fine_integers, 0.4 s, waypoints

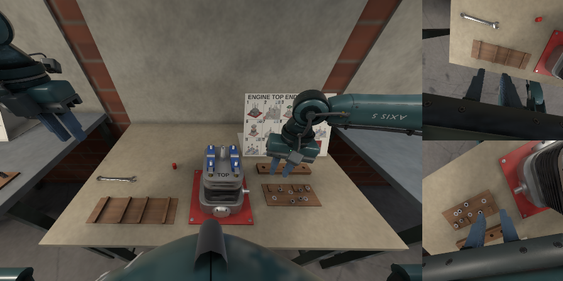R 372 -206 177, -5 1 -100, 24 97 0, 26. L 374 331 317, -1 0 -100, 0 -100 0, 29. Base. Head 0 41. Camera 113 -1 528, 75 0 -66, 0 -100 0
37165,-20563,17690,-3693,-30692,-81,2570,37436,33121,31657,31368,53,-138,2874,0,0,0,-14,7194

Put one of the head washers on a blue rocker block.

37106,-24387,4939,-4304,-31159,80,2570,37432,33126,31641,31372,51,-139,2874,-1,0,1,-18,7188
